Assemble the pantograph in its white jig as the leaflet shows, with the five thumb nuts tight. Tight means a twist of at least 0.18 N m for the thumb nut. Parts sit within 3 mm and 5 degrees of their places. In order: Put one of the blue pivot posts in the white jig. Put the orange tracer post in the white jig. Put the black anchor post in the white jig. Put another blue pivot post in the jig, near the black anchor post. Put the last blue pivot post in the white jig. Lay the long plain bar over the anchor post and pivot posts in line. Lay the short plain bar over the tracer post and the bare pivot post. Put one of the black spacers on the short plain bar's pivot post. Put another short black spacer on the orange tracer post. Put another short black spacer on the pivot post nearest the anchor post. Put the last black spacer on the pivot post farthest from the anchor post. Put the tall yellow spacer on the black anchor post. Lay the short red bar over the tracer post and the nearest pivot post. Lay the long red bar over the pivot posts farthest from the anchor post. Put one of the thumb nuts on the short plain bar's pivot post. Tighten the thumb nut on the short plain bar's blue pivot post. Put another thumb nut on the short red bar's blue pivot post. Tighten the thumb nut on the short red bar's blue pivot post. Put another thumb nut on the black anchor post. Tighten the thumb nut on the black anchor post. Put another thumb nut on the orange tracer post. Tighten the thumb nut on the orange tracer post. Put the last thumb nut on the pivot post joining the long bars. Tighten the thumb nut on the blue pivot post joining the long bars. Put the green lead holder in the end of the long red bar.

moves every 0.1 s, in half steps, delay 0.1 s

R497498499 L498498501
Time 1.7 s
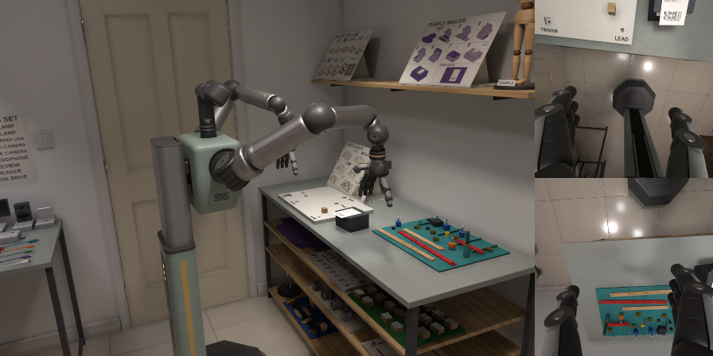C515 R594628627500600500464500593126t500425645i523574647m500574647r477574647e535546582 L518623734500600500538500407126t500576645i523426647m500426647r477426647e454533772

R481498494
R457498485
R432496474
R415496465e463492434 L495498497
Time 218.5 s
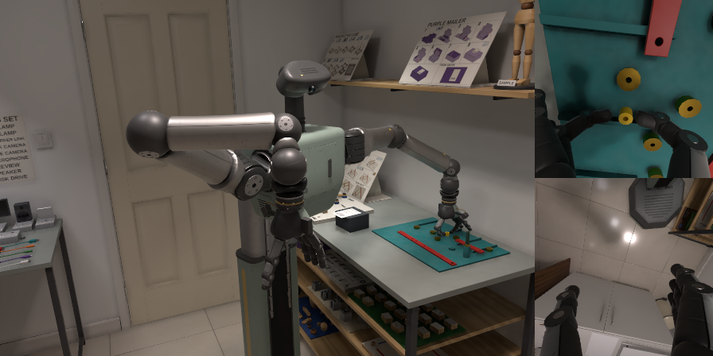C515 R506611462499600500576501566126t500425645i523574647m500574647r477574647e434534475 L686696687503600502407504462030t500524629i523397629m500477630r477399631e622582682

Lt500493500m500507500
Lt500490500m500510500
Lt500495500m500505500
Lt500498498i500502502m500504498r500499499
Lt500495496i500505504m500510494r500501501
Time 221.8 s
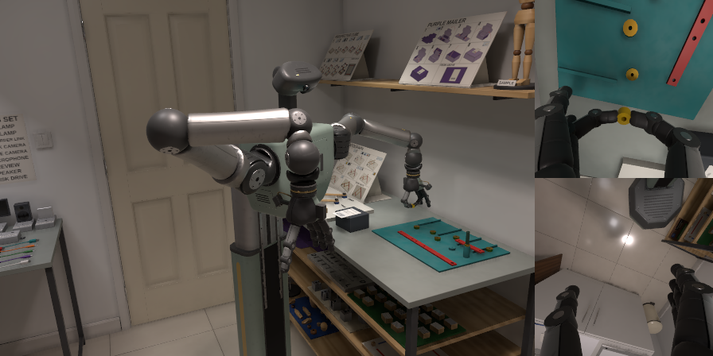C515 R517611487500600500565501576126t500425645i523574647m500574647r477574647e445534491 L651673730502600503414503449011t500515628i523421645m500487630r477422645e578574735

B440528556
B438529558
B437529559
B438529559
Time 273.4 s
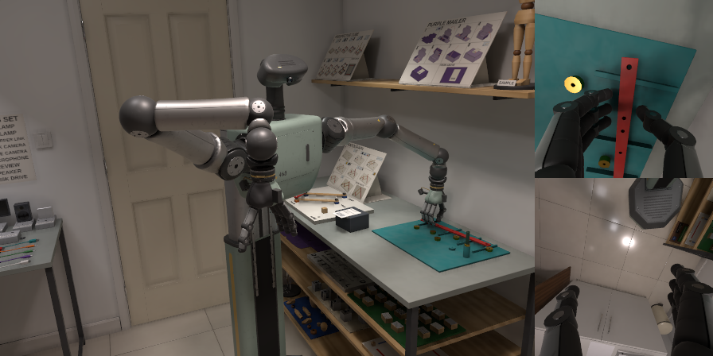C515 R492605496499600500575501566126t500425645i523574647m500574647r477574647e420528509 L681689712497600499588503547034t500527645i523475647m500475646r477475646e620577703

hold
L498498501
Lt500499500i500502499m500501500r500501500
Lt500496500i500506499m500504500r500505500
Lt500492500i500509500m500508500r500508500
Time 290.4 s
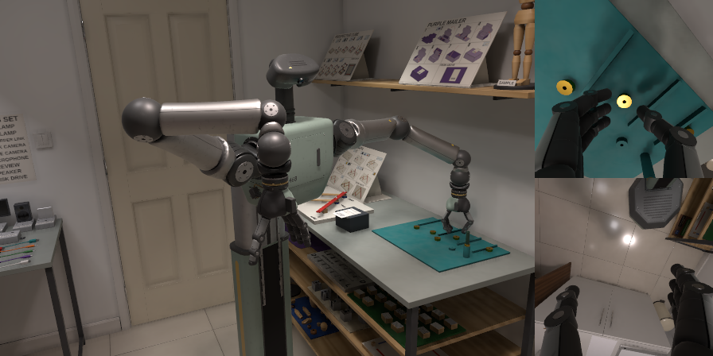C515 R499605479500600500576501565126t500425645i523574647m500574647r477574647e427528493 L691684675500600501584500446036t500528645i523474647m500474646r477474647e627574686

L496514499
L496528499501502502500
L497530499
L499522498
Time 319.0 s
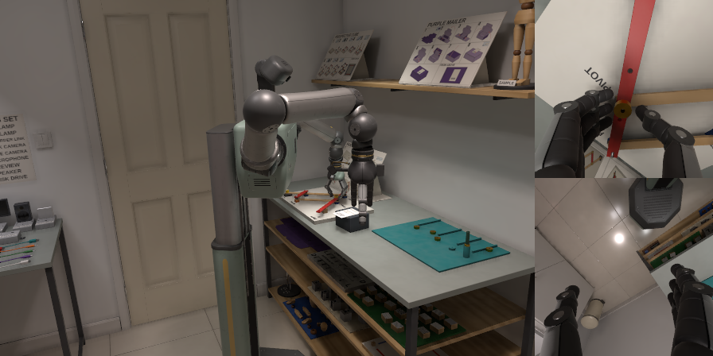C515 R560605534500600499520501598126t500425645i523574647m500574647r477574647e494528501 L582680801500600500403499524033t500526645i523476647m500476647r477476646e524567779

L497498497500396500500
L497498499500396500500
L499498498500394500500
L499498498500396500500t500498500i500502500m500503500r500501500
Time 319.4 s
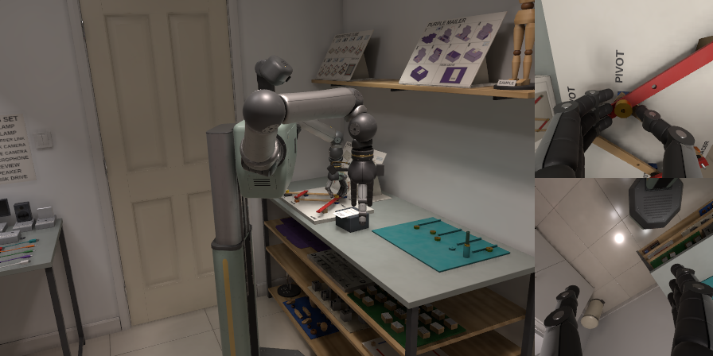C515 R560605534500600499520501598126t500425645i523574647m500574647r477574647e494528501 L582680801500600500414500449033t500526645i523476647m500476647r477476646e524567779

L497498499500396500500t500494500i500505500m500506500r500505500
L497498499500402500500
L497496499500440500500t500495500i500505500m500506500r500505500
L497498499500478500500i500501500m500501500r500501500
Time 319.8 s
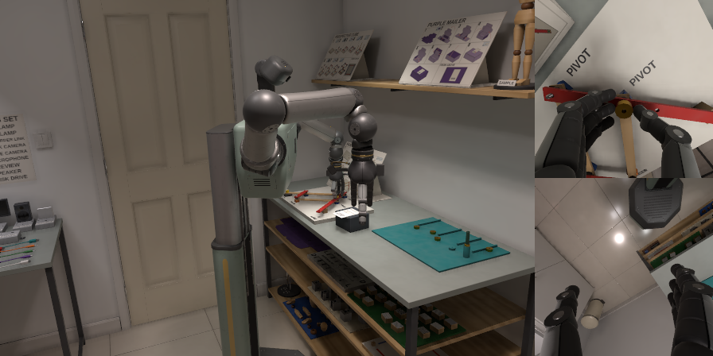C515 R560605534500600499520501598126t500425645i523574647m500574647r477574647e494528501 L582680801500600500462500407024t500521645i523481647m500480647r477481646e524567779

L497498499t500495498i500501499m500503498r500501499
Lt500491497i500503499m500505498r500503499
L497498499500508500500t500488495i500505498m500508497r500505498
L497496499500544500500
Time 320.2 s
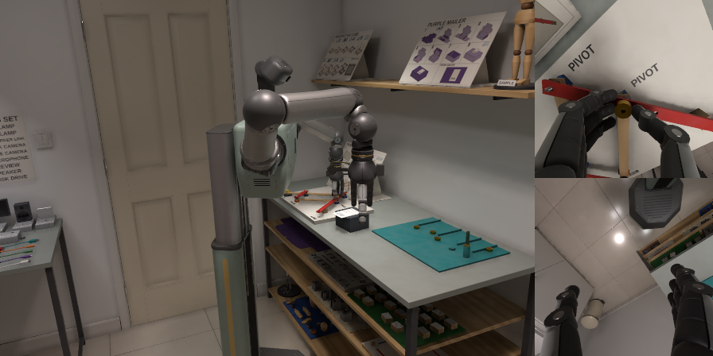C515 R560605534500600499520501598126t500425645i523574647m500574647r477574647e494528501 L582680801500600500462500408021t500518644i523484646m500480647r477483645e524567779

L497496499500582500500t500490496i500504499m500510497r500504499e499504503
L497498499500600500500t500491497m500512497
L499496498499604498500
L497498499500606500500i500501500
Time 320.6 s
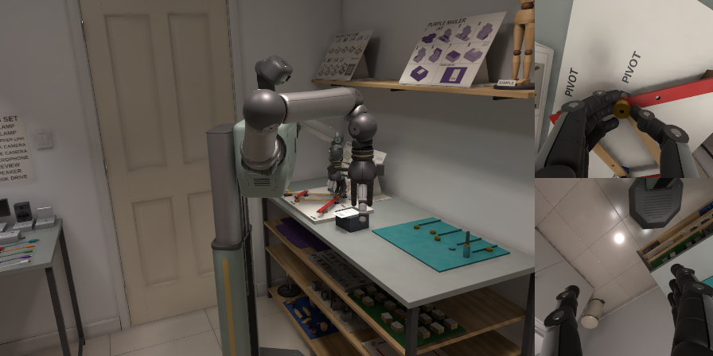C515 R560605534500600499520501598126t500425645i523574647m500574647r477574647e494528501 L582680801499600500417499444020t500517644i523487645m500479647r477487644e524568779

L497498499502604499500i500501500m500513496r500501500
L497498499500604500500
L498496501500604500500
L498496501499606498500
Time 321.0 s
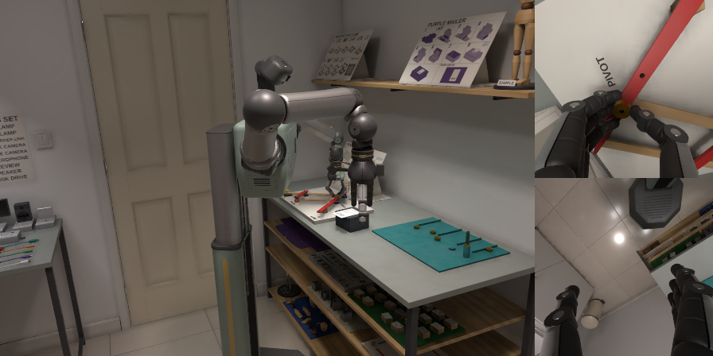C515 R560605534500600499520501598126t500425645i523574647m500574647r477574647e494528501 L582680801499600501404499529020t500517644i523488644m500479647r477488644e525566779

L497498499499604498500
L497498499500604500500
L497498499500606500500t500493498
L499498498500604500500
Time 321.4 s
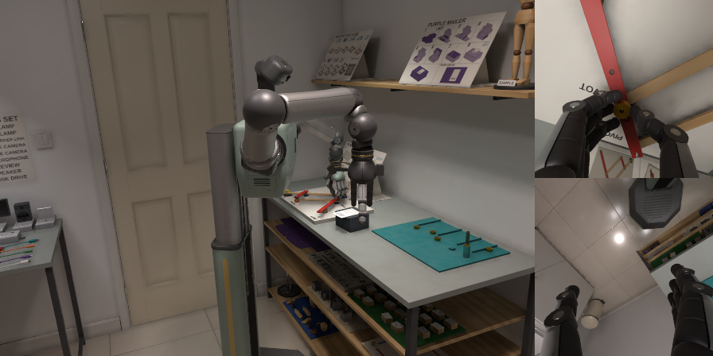C515 R560605534500600499520501598126t500425645i523574647m500574647r477574647e494528501 L582681801499600500452500588020t500517644i523488644m500479647r477488644e526565778

L500496500502606499500e500502500
L499496498502604499500
L499498498500604500500t500493498
L497498499500604500500r500499501
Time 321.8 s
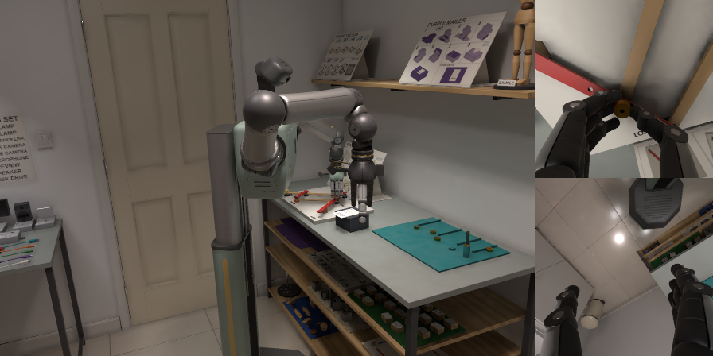C515 R560605534500600499520501598126t500425645i523574647m500574647r477574647e494528502 L582680801499600501528500596020t500517644i523488644m500480647r477488644e526565778

L499498498499604498500t500494498i500499501m500512497
L499498498499604498500m500511497
L497498499500606500500m500509497
L497498497500604500500t500495498i500499500r500499500
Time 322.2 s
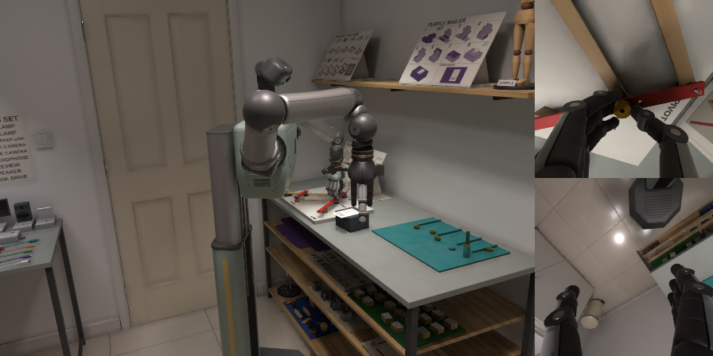C515 R560605534500600499520501598126t500425645i523574647m500574647r477574647e494528502 L583680801499600500588501548020t500518645i523487645m500480647r477487645e527564778

L499498496500604500500t500496499e498498501
L497498497499604498500i500499500m500509498
L497498499499604498500m500510497
L497498499502606499500t500495498
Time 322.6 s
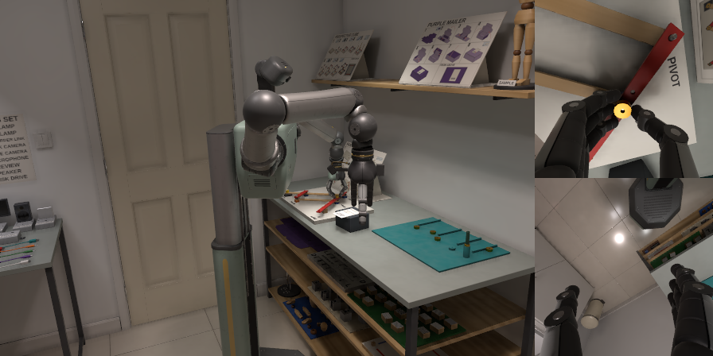C515 R560605534500600499520501598126t500425645i523574647m500574647r477574647e494528502 L583681801499600500596501472021t500518645i523486645m500480647r477486645e527563778

L497498497502604499500
L497498497499604498500
L497498499497598499500t500496499m500507498e498498501
L497498499500560500500t500499500m500502500
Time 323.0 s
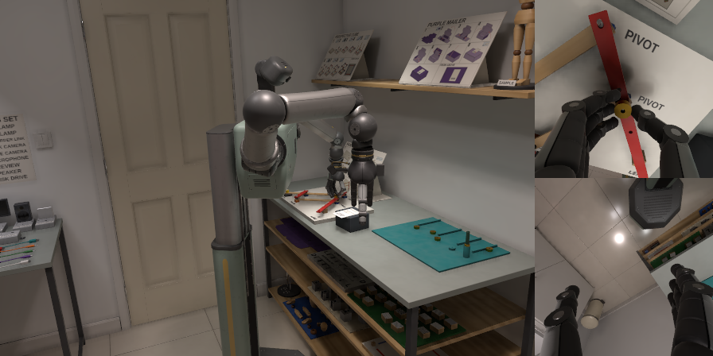C515 R560605534500600499520501598126t500425645i523574647m500574647r477574647e494528502 L582681801499600500551501414021t500519645i523486645m500481647r477486645e528562778

L497498499500522500500t500501500m500499500
L497498499500504500500i500499500r500499500
Lt500501500i500498500m500499500r500498500
Lt500501500m500499500
Lt500503500i500496500m500497500r500496500
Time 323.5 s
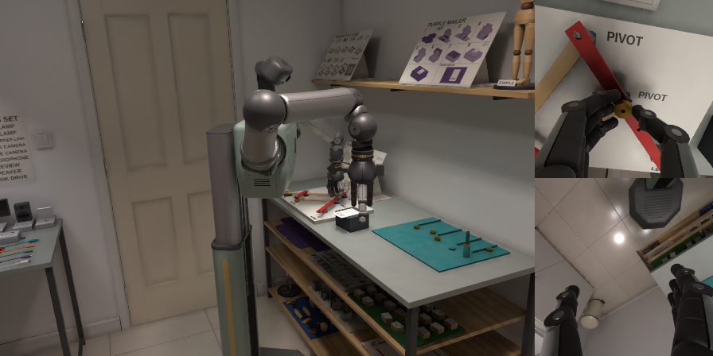C515 R560605534500600499520501598126t500425645i523574647m500574647r477574647e494528501 L583681801499600501542501409024t500520645i523485645m500479647r477485645e528562778

Lt500506500i500493501m500495500r500493501
Li500493501m500497499r500493501
Lt500503500i500494501m500499499
hold
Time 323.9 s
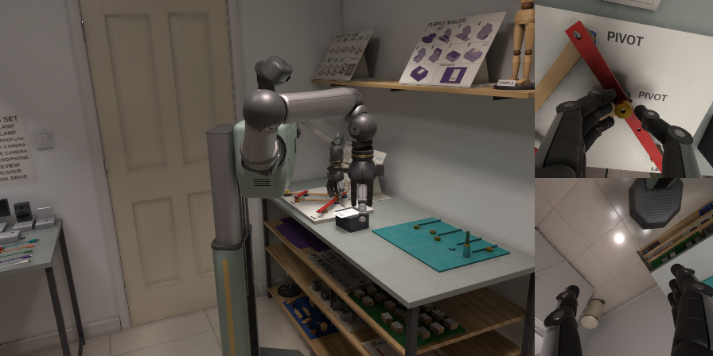C515 R560605534500600499520501598126t500425645i523574647m500574647r477574647e494528501 L582681801499600501542501409032t500525645i523478646m500476647r477478646e528562778

Lr500498501
hold
Lr500499500
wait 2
L497498499500456500500
L497498499500414500500
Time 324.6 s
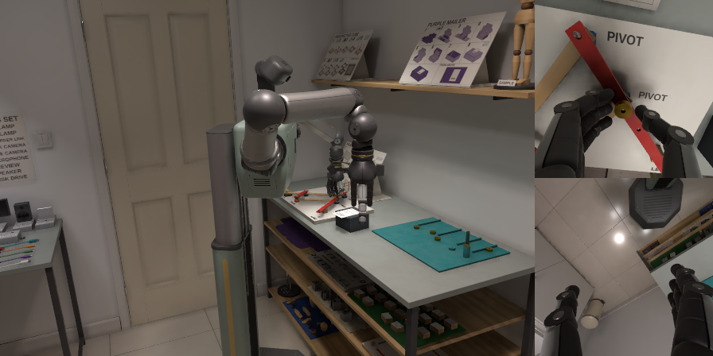C515 R560605534500600499520501598126t500425645i523574647m500574647r477574647e494528501 L582681801499600500553501415032t500525645i523477646m500476647r477476646e528562778

L499498498500398500500
L499496498500396500500
L500496500500394500500
L498498501501394502500
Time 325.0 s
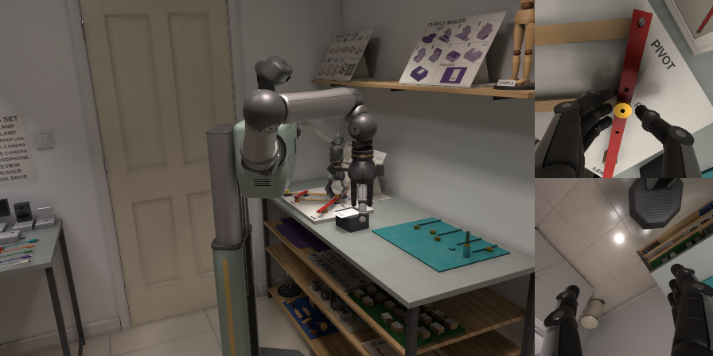C515 R560605534500600499520501598126t500425645i523574647m500574647r477574647e494528501 L583680801500600500597501476032t500525645i523477646m500476647r477476646e527563778

L497498499501394502500
L497498499500394500500
L496496501502398499500
L496496501500398500500e494510502
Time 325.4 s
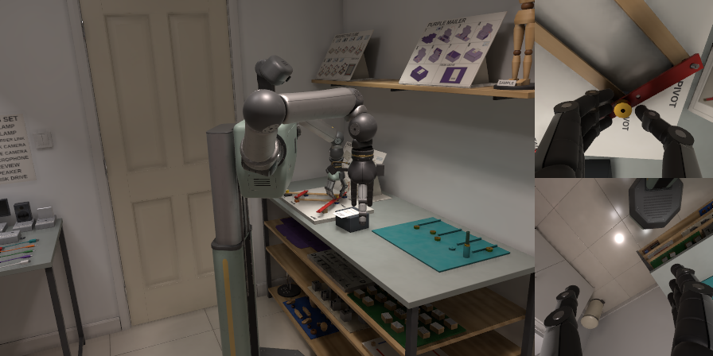C515 R560605534500600499520501598126t500425645i523574647m500574647r477574647e494528501 L583681801499600500590500543032t500525645i523477646m500476647r477476646e527564778

L497498499500394500500
L499498498500396500500
L496498499501396502500
L496498499501394502500
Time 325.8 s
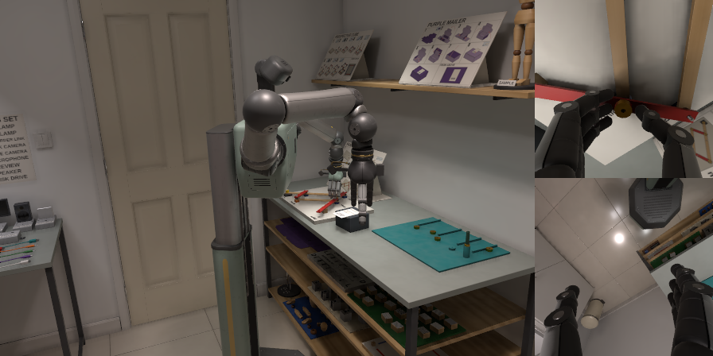C515 R560605534500600499520501598126t500425645i523574647m500574647r477574647e494528501 L582680801499600500524500597032t500525645i523477646m500476647r477476646e526565778

L497498499500396500500
L497496499500398500500
L497496499500396500500
L497498499500394500500
